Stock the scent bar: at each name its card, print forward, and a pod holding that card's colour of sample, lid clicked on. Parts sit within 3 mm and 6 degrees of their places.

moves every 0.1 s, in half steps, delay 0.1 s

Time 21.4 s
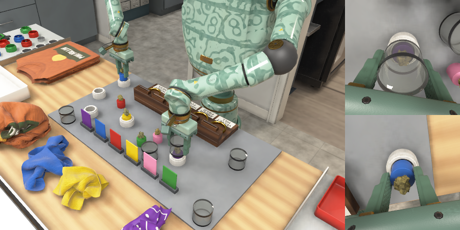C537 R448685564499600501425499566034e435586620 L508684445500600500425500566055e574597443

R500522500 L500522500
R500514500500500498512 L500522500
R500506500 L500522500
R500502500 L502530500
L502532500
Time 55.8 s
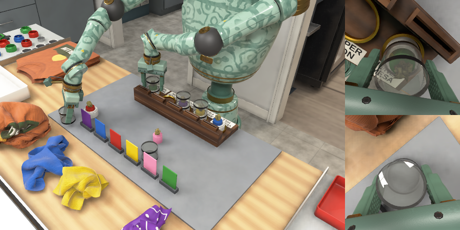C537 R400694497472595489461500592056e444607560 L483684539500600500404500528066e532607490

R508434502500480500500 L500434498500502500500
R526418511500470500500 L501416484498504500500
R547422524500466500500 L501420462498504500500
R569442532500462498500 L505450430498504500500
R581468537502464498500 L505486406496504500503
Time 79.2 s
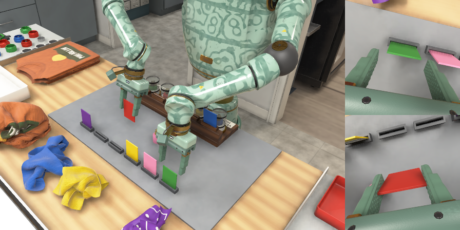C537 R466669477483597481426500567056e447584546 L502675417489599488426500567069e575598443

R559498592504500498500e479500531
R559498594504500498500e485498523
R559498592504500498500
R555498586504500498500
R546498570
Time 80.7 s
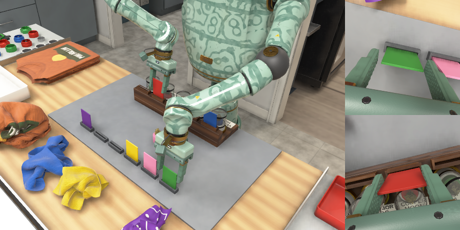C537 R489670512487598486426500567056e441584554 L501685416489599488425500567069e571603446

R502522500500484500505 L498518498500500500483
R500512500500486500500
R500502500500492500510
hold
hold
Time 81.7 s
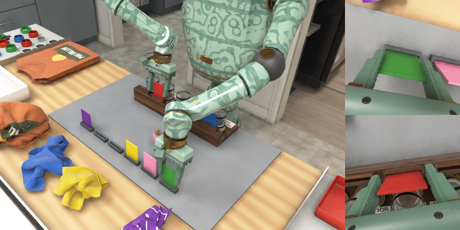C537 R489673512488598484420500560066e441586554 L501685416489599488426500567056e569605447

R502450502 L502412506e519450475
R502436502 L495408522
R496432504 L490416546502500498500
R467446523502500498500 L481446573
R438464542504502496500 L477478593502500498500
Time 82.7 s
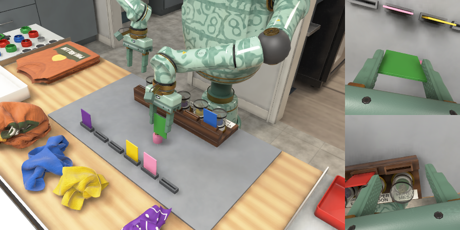C537 R463655530493599490422501562069e431570591 L492663454491599489425501567056e566590445

R410498559506502496500 L474504603e451494526
R410498559506502496500e509518594 L474506603502500498500
R410498561508504496500e515522589 L476506603
R410498561508504496500 L474504601502500500500
R408498559506502498500 L474504603
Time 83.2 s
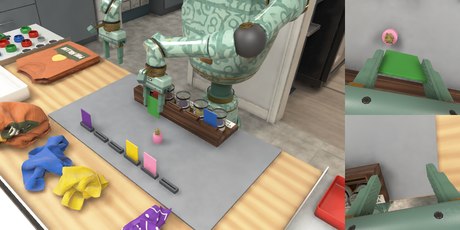C537 R438655546497600496423501564069e434573616 L485664482492599490426500567056e551589454

R410498557506502498500 L476506603502500500500
R414498555506504496500 L474506601
R432498544 L474506599502502498500
R453498530504502500500 L476504599
R473498517 L476504601502500500500
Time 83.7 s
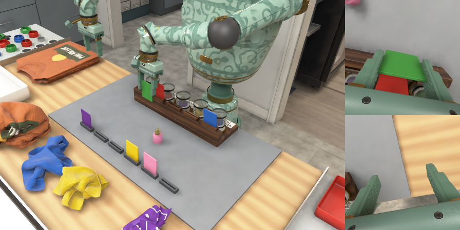C537 R418655559500600499425500566069e437575625 L478666510493599492426501567056e536591470

R492498506502500500500 L476506597
R500498500 L481504579
L488502558
Re498480492 L495500530e493502518
Le498502506
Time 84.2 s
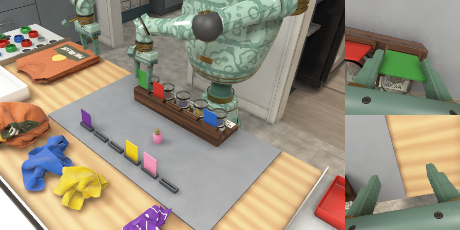C537 R416655560500600500425500566069e437571623 L474667529493599492426500567056e529593485

hold
hold
L500500500
hold
L500500500
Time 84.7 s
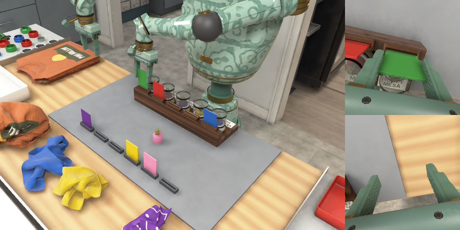C537 R416654560500600500425500566069e437570623 L474667529493599492426500567056e529593485

L502504500
L502510500500500498500
L502518500
L502522500500496500500
L502522500500488502500
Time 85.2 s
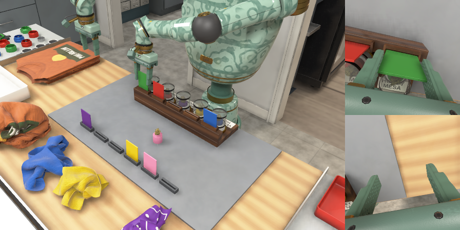C537 R416654560500600500425500566069e437570623 L474671529494600492425501566056e529595486

L502518500500484502500
L500508500500488500500
L500502500502494498510
hold
L500500500500496500500
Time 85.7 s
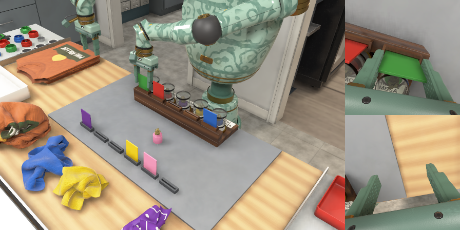C537 R417654560500600500425500566069e437570623 L474673529494600493421500561066e529597487

hold
L502488500
L502464500
L500444500
L500436500
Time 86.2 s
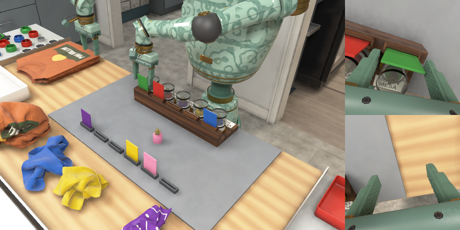C537 R416654560500600500425500566069e437570623 L474668529494600492420500560066e529594486

L501442486
L500460454496502502500
L499484422494504506500
L499508406494504506500
L500520398494502506500
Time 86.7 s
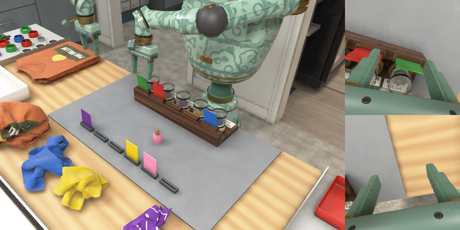C537 R416654560500600500425500566069e437570623 L473658514491599489421500562066e533587475

L500524398492502506500
L500524400492504506503
L500524398492504506500
L500522396492504506500
L500524396492504506500
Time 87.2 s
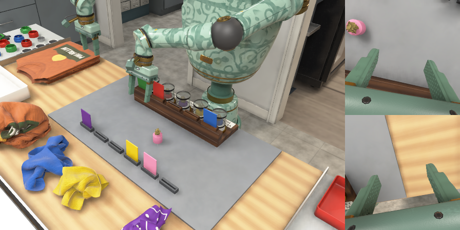C537 R416654560500600500425500566069e437570623 L473664489485597483423500564069e541590465

L500524398492502506500
L500522400492502506500
L500522400492504506500
L500522400492504508500
L501520412494504506500
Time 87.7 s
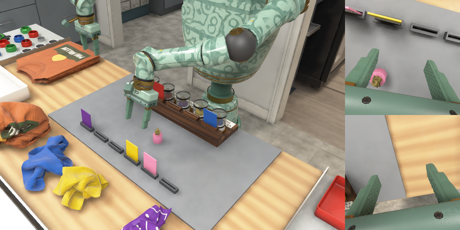C537 R416654560500600500425500566069e437570623 L472671461480595477425500567069e550595457

L500514432496502504500
L500508458496500504500
hold
L500500498
hold
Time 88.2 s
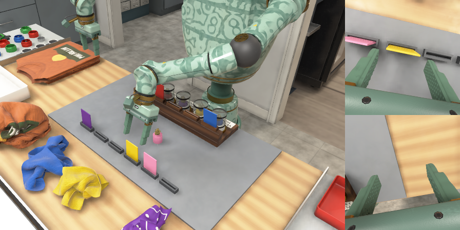C537 R416654560500600500425500566069e437570623 L472674447476594474426500568069e553598455

hold
R527502485502500500500e494508490 L502498502
R553506468502500498500e491512482 L504496502
R572508457504500498500e487516470 Le502498498
R582506451504500496500e482510457
R582508451502502496500e482502447
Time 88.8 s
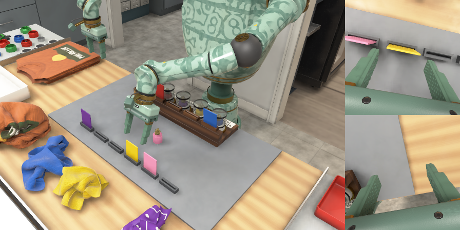C537 R428656553501600503425499566069e434573616 L472674448476593474426500568069e554598455

R584508449502502496500e484500437
R584508449504500496500 Le500494500
R582506449504500496500
R584508449502500496500
R584510451502500496500
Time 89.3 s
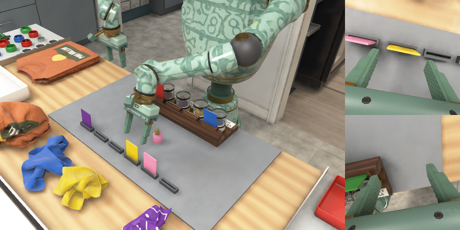C537 R449658540504600506425499567069e431572600 L472674447476593474426500567069e553597455

R582508451502500496500
R578508453502500496500
R561506462502502496500
R541502475
R520500489
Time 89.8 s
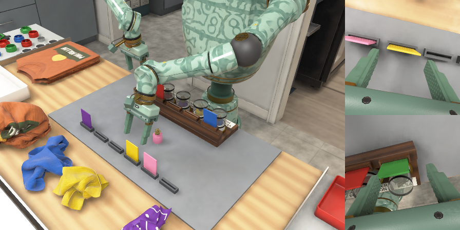C537 R470660527507599509426499567069e432575578 L472674448476594474426500567069e553598455

hold
R500500500
hold
hold
hold
hold
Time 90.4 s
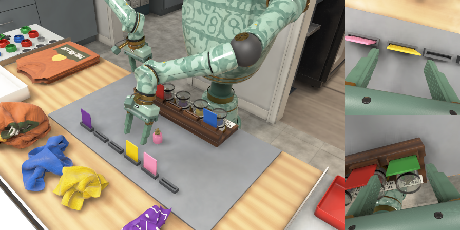C537 R472661525508599509426500567069e432575576 L472674448476594474426500567069e553598455

L502500500
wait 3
R502524502502498500500
R504548504
R506554506500498500500
R504548506
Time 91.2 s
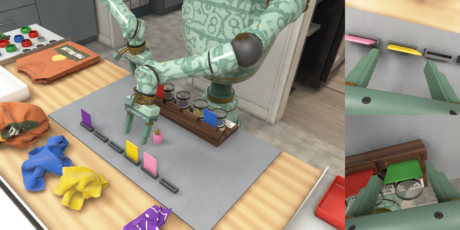C537 R473667526508599510425499566069e433578574 L472674448476594474426500567069e553598455

R504536504
R502520502
hold
hold
R500500502500500500483
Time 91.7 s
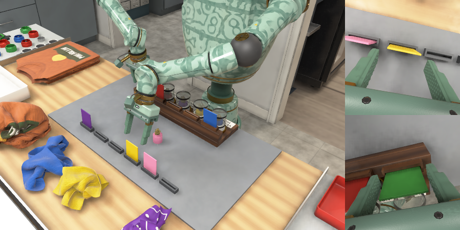C537 R473674527508599509425500566069e433583573 L472674448476594474426500567069e553598455

hold
hold
hold
R502498500498500502495
R504486502494500506500
R504472504490502510500
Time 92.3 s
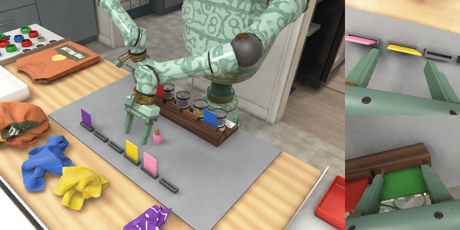C537 R473674527507599509425500566056e433583573 L472674448476594474426500567069e553598455

R504470504488502510500 L502498500
R504476504490500508500
hold
R502496500498500502500
hold
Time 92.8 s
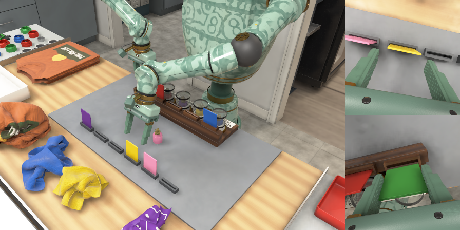C537 R474668527500600500425500567056e432580576 L472674448476594474426500568069e554598454

hold
R500504500502500500500 L494522496500500502500
R498510500 L486546490500498502500
R498516500 L484556487
R500520500500498500500 L486552488
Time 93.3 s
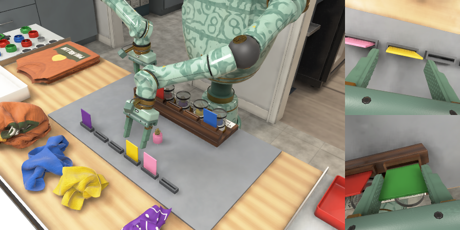C537 R474670527500600501425499567056e432581575 L471681446476593474426500567069e551603459

R502522500500490500500 L490536492
R502520500500484500500 L494520494500500500483
R500510500500488500500
R500506502500492500510
R500502502500494500500 L500502500
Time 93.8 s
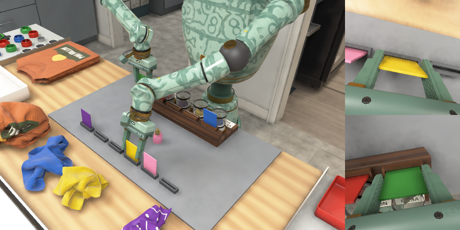C537 R474674527500600501421499561056e433582574 L468688444476594474425499567056e548607464

hold
L502502500500500500495
L502498500
L502476502
R502496500 L504448504
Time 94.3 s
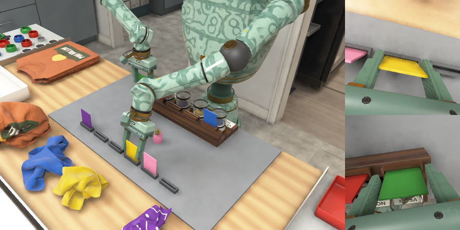C537 R474674527500600501420500559066e433582574 L469687444476594474426500567056e549606462

R502476500 L512428508e519452461
R502452500 L521420517e526444455
R502440500 L545434536502500498500e540450451
R498440500 L566458554e550462454
R479450483498502502500 L580478565504502496500
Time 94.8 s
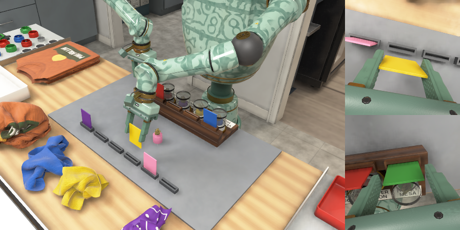C537 R474664527500600501419500559066e432575577 L476669450476593474426499567056e558593450

R459470463 L584492567
R440494448496504504500 L584498567
R430512437494504504503 L584498567502500496500
R426522435494504504500 L586498569504500496500
R424524435494504506500 L586498569504500496500
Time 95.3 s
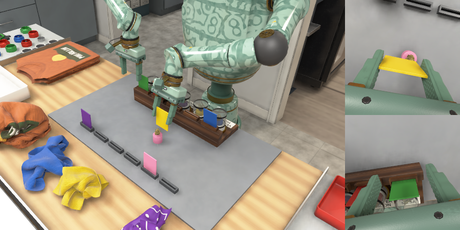C537 R459661514498600497421500562069e433574574 L498667468477594476426499568056e570590443

R424526437494504506500 L586498569
R424528439492504506500 L582498567502500496500
R424532439492504506500 L564498552e504496498
R424532439494504506500 L545498536e500492498
R424534441494504508500 L525500519502500498500
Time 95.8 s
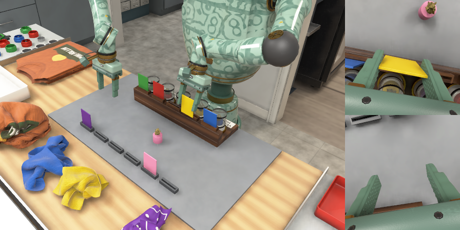C537 R441667499493600493423500564069e435579567 L517666483479595478427499568056e573590442

R428534445494504506500
R443528460494502504500
R461520475494502504500
R480510487
hold
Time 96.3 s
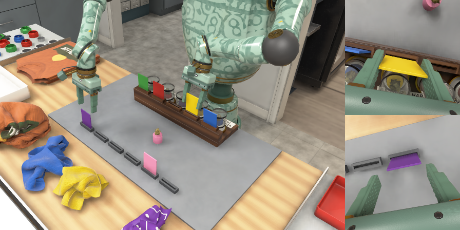C537 R424675487490599489425500567069e440588557 L520666485480596479427499568056e573589442

R500500500500500502500
hold
R500504500
R498524502 L500502502500498500500
R496546502 L500508502500496500500
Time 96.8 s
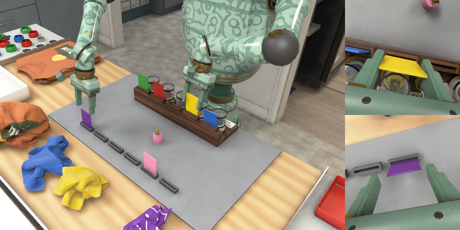C537 R423677486488599488425499567069e441590556 L520666485480596479426499568056e573589442

R496554498498498502500 L500516502
R496550496 L502520500500498500500
R496536498500500500500 L504522500500492500500
R498520498500500500483 L502520500500484500500
L500512502500486500500
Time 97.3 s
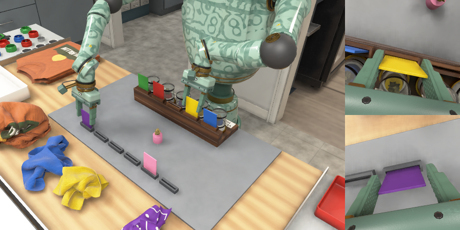C537 R422689486488599488425499566067e445598553 L521671485481596478423500564056e572593443

L500504502500492500510
R500502500
R500502500500500500496
hold
R500498502
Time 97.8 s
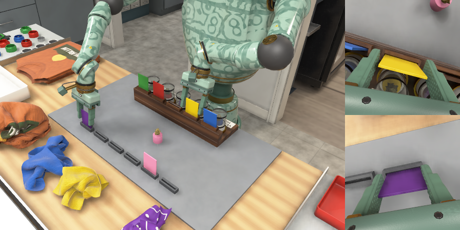C537 R422689486488598488425499566056e445598553 L521672485482596477420500560066e571594443

R502476502
R506448504 L500494500
R522428507 L502472502
R544422510502500498500 L502448502
R570436513 L500434500
